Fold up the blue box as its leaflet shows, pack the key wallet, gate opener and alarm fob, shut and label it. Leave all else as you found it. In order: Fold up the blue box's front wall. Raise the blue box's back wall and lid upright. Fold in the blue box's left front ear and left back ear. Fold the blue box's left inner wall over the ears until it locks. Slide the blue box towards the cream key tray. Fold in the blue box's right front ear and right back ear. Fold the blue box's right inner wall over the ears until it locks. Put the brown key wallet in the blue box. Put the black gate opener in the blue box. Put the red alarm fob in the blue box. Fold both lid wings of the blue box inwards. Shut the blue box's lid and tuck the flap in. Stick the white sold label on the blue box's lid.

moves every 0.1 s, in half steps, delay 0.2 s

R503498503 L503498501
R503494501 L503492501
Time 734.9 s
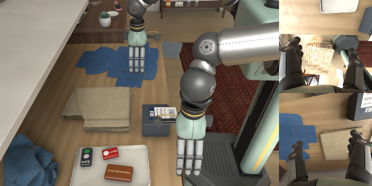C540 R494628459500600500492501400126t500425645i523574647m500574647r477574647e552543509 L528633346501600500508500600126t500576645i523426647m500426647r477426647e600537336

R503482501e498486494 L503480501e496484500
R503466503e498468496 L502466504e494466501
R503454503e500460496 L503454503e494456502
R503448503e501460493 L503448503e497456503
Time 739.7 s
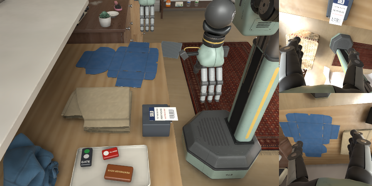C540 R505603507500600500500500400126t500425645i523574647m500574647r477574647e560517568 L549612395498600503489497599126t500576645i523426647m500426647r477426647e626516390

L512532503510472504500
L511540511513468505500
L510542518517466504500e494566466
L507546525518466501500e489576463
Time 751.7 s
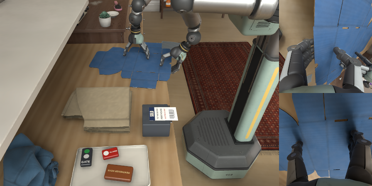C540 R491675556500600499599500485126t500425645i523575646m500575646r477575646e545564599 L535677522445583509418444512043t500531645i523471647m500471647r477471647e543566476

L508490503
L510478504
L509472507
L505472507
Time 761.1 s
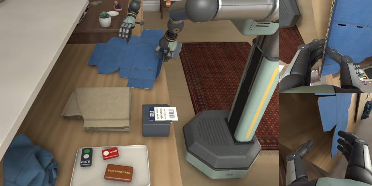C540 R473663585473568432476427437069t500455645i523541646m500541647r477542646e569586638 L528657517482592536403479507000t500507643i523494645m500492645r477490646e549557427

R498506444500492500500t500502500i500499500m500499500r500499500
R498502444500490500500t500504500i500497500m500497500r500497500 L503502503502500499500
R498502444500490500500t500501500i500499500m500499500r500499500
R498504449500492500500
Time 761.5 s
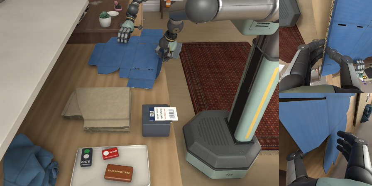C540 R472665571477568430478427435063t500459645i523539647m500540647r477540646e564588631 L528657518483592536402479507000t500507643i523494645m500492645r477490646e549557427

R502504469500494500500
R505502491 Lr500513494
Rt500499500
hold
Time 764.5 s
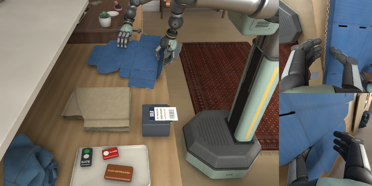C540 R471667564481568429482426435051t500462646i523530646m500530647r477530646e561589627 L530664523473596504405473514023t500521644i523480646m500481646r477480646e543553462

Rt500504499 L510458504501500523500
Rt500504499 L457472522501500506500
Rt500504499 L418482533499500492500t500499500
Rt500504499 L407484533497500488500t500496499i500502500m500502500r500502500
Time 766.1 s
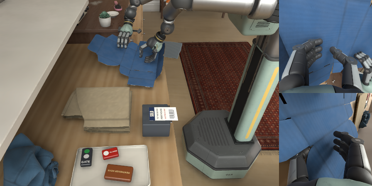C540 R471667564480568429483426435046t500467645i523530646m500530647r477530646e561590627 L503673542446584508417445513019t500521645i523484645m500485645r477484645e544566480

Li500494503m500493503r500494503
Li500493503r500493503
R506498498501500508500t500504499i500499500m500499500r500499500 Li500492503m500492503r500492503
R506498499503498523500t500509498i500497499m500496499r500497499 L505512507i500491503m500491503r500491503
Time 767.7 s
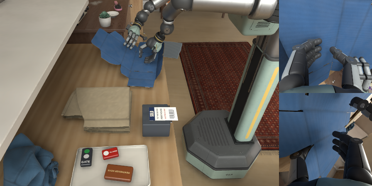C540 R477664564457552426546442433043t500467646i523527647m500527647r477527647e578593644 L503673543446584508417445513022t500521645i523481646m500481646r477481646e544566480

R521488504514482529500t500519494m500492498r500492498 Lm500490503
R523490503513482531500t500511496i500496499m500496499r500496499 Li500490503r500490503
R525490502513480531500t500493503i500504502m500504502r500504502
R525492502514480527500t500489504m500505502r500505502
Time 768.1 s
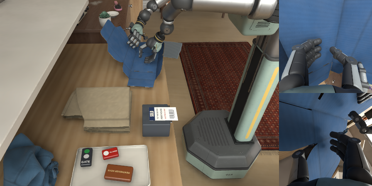C540 R481662565456549425566461436017t500483641i523518644m500518644r477518644e582591647 L502673543446584508418445513022t500521645i523481646m500481646r477481646e544566480

R523494503515478526500t500490505i500503502m500504502r500504502
R523496503515474524500t500494503i500501501
R523498503514472522500t500501500m500499500r500499500
R525500502516472522500t500509497i500498499m500497499r500497499
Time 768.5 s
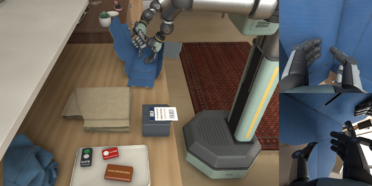C540 R486661565458547423581482445032t500473646i523522646m500522647r477522646e584589649 L502673543446583508418445513023t500521645i523481646m500481646r477481646e544566480

R520500502513476516500t500514496i500496499m500495499r500495499
Rt500514496i500495499m500495499r500495499
Ri500497499r500497499 Li500490503
Rt500499501i500502501m500503501r500503501
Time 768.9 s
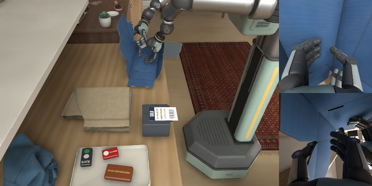C540 R490661566464548420591497458028t500475645i523521646m500520646r477520646e584587650 L502673543446584508418445513023t500521645i523481646m500481647r477481647e544566480

Rt500497501
R506502498504496498500
R507504501506486498500t500498500
R508508503507476497500t500501500m500500499r500499500
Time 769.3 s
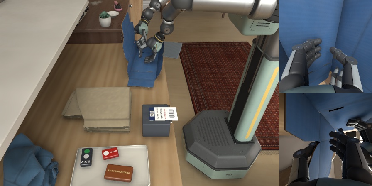C540 R490660566465548419591498460026t500477645i523520646m500520647r477520646e583587650 L502673543446584508418445513023t500521645i523481647m500481647r477481647e544566480

R509510505509472496500m500499500r500499500
R510512504509472496500t500502499i500499500
R512518503507478497500t500507498i500497499m500498500r500498499
R512524503506484498500t500512497i500495499m500495499r500496499
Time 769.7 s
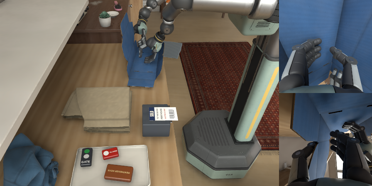C540 R491661567480551416597499476029t500474646i523521647m500521646r477520647e577584645 L502673543446583508418445513023t500521645i523481647m500481647r477481647e544566480

R512534503504490500500t500519494i500492498m500492498r500493498 Lr500491503
R512536502503494501500t500518494m500493498r500493498
R507526501t500522490i500492497m500492497r500491497
R504514505t500515493i500495498m500495498r500495498
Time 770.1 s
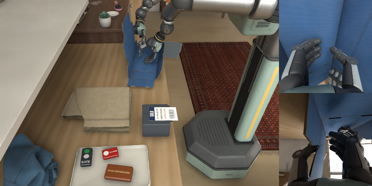C540 R492664567487553416599501485022t500478645i523517646m500517646r477517646e574584643 L502673543446583508418445513023t500521645i523481647m500481647r477481647e544566480

R504512505t500514493i500496498m500496498r500496498 Lm500491503
R502510506t500509496i500499500m500499500r500499500 Lr500491502
R502510506t500509496i500499500m500499500r500499500
R502510506t500507497i500501500m500501500r500501500
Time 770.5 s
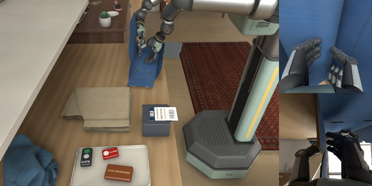C540 R491666567488553416599502487002t500490640i523509643m500509643r477509643e572585641 L503672543446584509417445513023t500521645i523481647m500481647r477481647e544566480

R501510506t500508496i500499500m500499500r500499500
Rt500510495i500498499m500498499r500498499 Lm500491502
R505508507t500514493i500492498m500493498r500493498
Rt500514494r500494499
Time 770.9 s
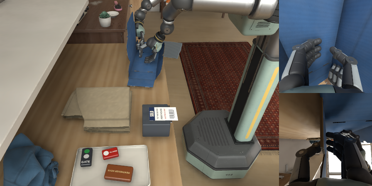C540 R490666567488553416599502487000t500491640i523510643m500509643r477509643e571586641 L503672543446584509417445513023t500521645i523481647m500481647r477480647e544566480

Ri500492498 Li500490502r500492502
Rt500515493i500491497m500493498r500495499
hold
Rt500516492i500490497m500492498r500494498
L507510501t500497500i500498501m500498501r500499501
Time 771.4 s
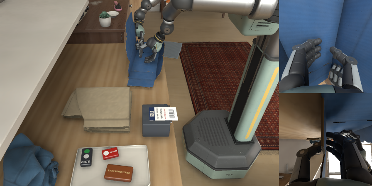C540 R490666567488553416599502487000t500492641i523509644m500508644r477506643e571585641 L503673543446584509417445513023t500521645i523481647m500481647r477481647e544566480

Ri500490496 L509480492499498498500t500497499i500501500m500501500r500501500e497480477
Rt500517491i500489496m500492497r500493498 L511448476498496496500t500495498i500502499m500502499r500502499
Ri500488495r500494498 L511426454498496490500t500497499
L514428440497498484500t500501500i500500499m500500499r500500499
R506510504 L512434432498500479500t500507501i500496500m500496500r500496500
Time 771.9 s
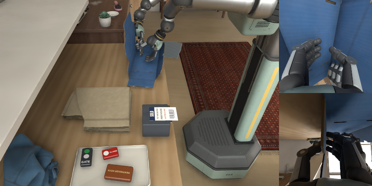C540 R490666567488553416599501487000t500492642i523509645m500507644r477505644e571585641 L504665539448585507416447512019t500518644i523482646m500482647r477481647e544557474

L511440430501502476500t500505501i500497501m500497501r500497501
L507460430507506475500t500507501i500495501m500495501r500495501
R508510503503500501500 L504482427513508475500t500503500i500498500m500498500r500498500e513498368
R514512503504500516500 L500498424520510476500t500505500i500495500m500495500r500496500e521514365
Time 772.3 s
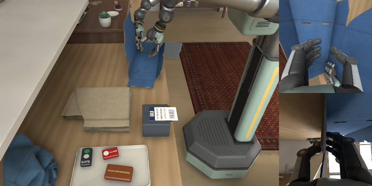C540 R490666567488553416599501487000t500492642i523509645m500507644r477505644e571585641 L506651524462592508409461513025t500521645i523479646m500479647r477479647e545547454

R520512502505500528500 L498506425523510477500t500502500i500499500m500499500r500499500
R525514502506502534500e514504512 L497510427525512476500t500504500i500496500m500496500r500496500
R525516502507502536500e513506510 L496514430525512476500t500502500i500499500m500499500r500498500
R523516503507500536500 L491520439525510476500t500505500i500495500m500495500r500495500
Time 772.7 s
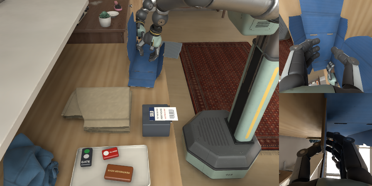C540 R491666567483553417598513487000t500491642i523509645m500507644r477505644e575585644 L506651509477595522405474514032t500525645i523476647m500476647r477476647e549548433

R523518503506500534500 L487528449523510477500t500502500i500499500m500499500r500499500
R521520504506502534500 L483536460523512477500t500504500i500496500m500496500r500496500
R521520504506502534500 L480540467523512477500t500502500i500499500m500499500r500499500
R519522503507500536500 L480544467523510477500t500505500i500495500m500495500r500495500
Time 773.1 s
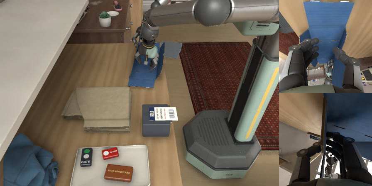C540 R495667566468550419591540488000t500491642i523509645m500507644r477505644e583585649 L504655495497591541403488519038t500529645i523473647m500473647r477473647e555556416

R517520504505500528500 L482540473522510480500t500507500i500493500m500493500r500493500
R505514507501502502500 L492524486512506488500t500509500i500491500m500491500r500491500
R494508507496502476500
R489504509496500465500
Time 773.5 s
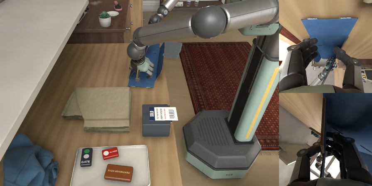C540 R498668566456543421578562490000t500491642i523509645m500507644r477505644e588588652 L500663488516582556404501526046t500533645i523469647m500469647r477469647e553566418

R486504508496500460500
R486506508496500460500
R488506507496500460500
R488508507497502462500
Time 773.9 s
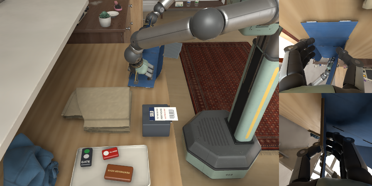C540 R495667566467549419591541488000t500491642i523509645m500507644r477505644e582586649 L499664487517580557404501527059t500539645i523463647m500462647r477462647e553567418

R488510507497502462500
R488510507497500462500
R491510508496500465500
R496512506499502477500
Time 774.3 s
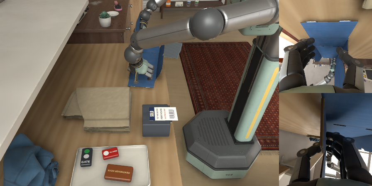C540 R492666567481553417598515487000t500491642i523509645m500507644r477505644e575585643 L499664488517581557404501527059t500539645i523463647m500462647r477462647e553566418

R502512506
hold
hold
R508510508501500497500 L503500503
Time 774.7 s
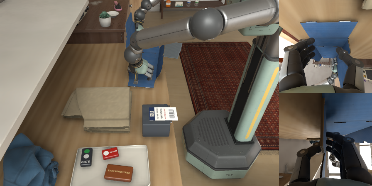C540 R490666567488554417599503487000t500491642i523509645m500507644r477505644e572585641 L499664488517581557404502527059t500539645i523463647m500462647r477462647e553566418

R507508512 L504498509
R508508529 L507498525
R510508544 L510500539
R509510537 L510504533
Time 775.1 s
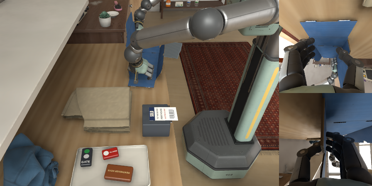C540 R490666569488554416599502488000t500491642i523509645m500507645r477505644e572585641 L500664490517581557404502527059t500539645i523463647m500462647r477462647e552566419

R507512521t500518490i500487494r500495498 L505504517
hold
hold
hold
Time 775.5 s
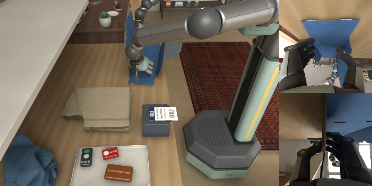C540 R491666573488554416599502487000t500492642i523509645m500507645r477505644e573584642 L500664494517581557404502527059t500539645i523463647m500462647r477462647e552567420

hold
Lt500501500i500499500m500499500r500499500
Lt500510501i500489501m500490501r500490501
Lt500532498i500468498m500468498r500468498
Lt500551489i500449490m500449490r500449490
Lt500553480i500455487m500455487r500455487
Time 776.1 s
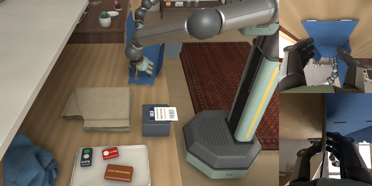C540 R491666573488554416599502487000t500492642i523509645m500507645r477505644e573584642 L500664494517581557404502527068t500543646i523457647m500457647r477457648e552567420

Lt500539480i500467485m500467485r500467485
Li500480487m500480487r500480487
hold
Lt500506495
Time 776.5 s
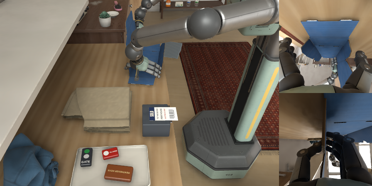C540 R491666573488554416599502487000t500492642i523509645m500507645r477505644e573584642 L500664494517581557404502527126t500596631i523404633m500404633r477404633e552567420

Lt500504496
L506512519
R505512507504502498500 L510526544499498498500
R505512507506502498500 L516534554496494502500
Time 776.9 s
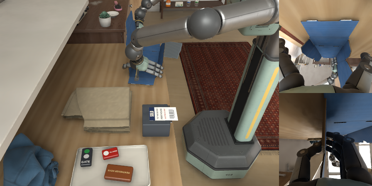C540 R491666573488554416599502487000t500492642i523509645m500507645r477505644e573584642 L500665495517581557404501527126t500602626i523399629m500399629r477399629e551568421

R505512507507500497500 L525532548495490509500i500501500m500501500r500501500
R507514506507500497500 L521522530494490511500t500500501i500501500m500501500r500501500
R507514506507502497500 L510510513494496507500t500496504i500502502m500502502r500502502
L503504507495500504500t500490508i500503503m500503503r500503503
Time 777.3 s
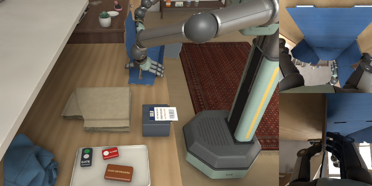C540 R491666573488556418599502487000t500492642i523509645m500507645r477505644e573583642 L503671504512582555403499522126t500602625i523401630m500401631r477400630e550572423

L498504505496502502500t500488509i500505504m500505504r500505504
Ri500486493 L500502504496502502500t500495504i500503502m500503503r500505504
L502502504496502502500t500500499m500503501r500506504
L502502506496502502500t500502498
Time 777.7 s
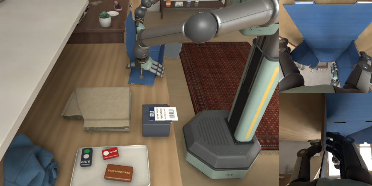C540 R491666573488557419599502487000t500492642i523509645m500507645r477505644e573583642 L503671504509585553403496522126t500595631i523405634m500404633r477401631e550571424

L502500506r500506504
L502498504496502502500r500505503
L503498503t500501500
L503498503496500502500i500501500
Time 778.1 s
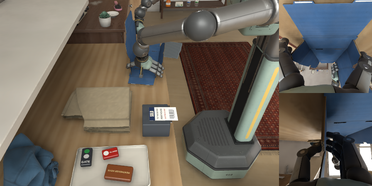C540 R491666573488557419599502487000t500492642i523509645m500507645r477505644e573583642 L503671505509586551403496524126t500597629i523405634m500406634r477404633e549570425

L503498503
L502498504496500500500t500499501
L503498503t500498502i500501501m500502501r500503502
L503496503498502501500t500497502i500502501
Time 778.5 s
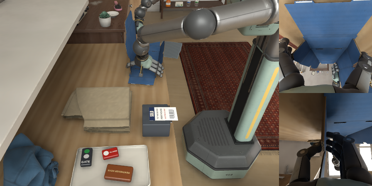C540 R491666573488557419599502487000t500492642i523509645m500507645r477505644e573583642 L503670505509587548403497524126t500598629i523406634m500406633r477406634e549569426

L503496503496502502500t500496503i500503502m500503502r500503502
L503498503t500496503i500503502m500503502r500504502
L503498503t500496503i500503501r500504502
L503498503496500502500t500495503i500503501m500503502r500505502
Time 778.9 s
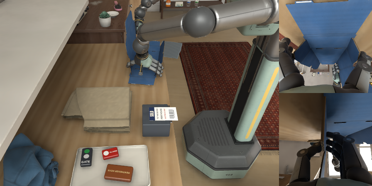C540 R491666573488557419599502487000t500492642i523509645m500507645r477505644e573583642 L503669505509588547403496525126t500595631i523408635m500408635r477408635e549568427

L503498503496502500500t500493505i500505503m500505503r500506503
L504498505496502500500i500504502
L503498507496502502500t500495504i500504502m500504502r500505503
Ri500485492r500496499 L504498509494502501500t500494504i500504502m500504502r500505503
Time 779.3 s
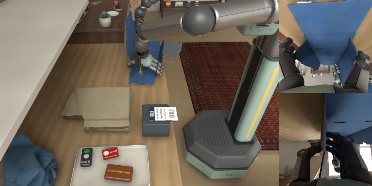C540 R491666573488557419599502487000t500492642i523509645m500507645r477505644e573583642 L503669505509589545404497526126t500590635i523413638m500413638r477413637e548567428

L504500509494502501500t500494503i500504502m500504502r500506503
L504500509494502501500t500494504i500504503m500505503r500507504
L505500511494502501500t500494503i500504502r500508504
L505500511494502501500t500494503i500503502m500504502r500508504
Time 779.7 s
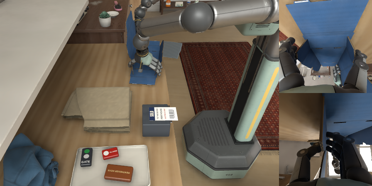C540 R491666573488557419599502487000t500492642i523509645m500507645r477506644e573583642 L503668505509591541404497528126t500586638i523417640m500417640r477416639e547565430

L505502511494502501500t500493504i500505502m500504502r500508504e491498525
L505502511494502501500t500493504i500504502m500504502r500508504
L505500511494502501500t500492504i500504502m500504502r500508504
L504500509t500485507i500511506m500511506r500514507
